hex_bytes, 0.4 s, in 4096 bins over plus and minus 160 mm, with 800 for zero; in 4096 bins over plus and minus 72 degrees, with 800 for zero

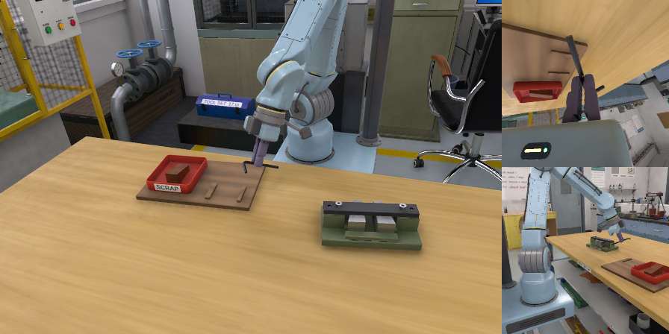R -13 436 714, -31 90 -30, 41 -16 -90, 5. Camera 549, -4 53 84, 100 7 0

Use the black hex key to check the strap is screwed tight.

68C5D99417398A6A92FFF
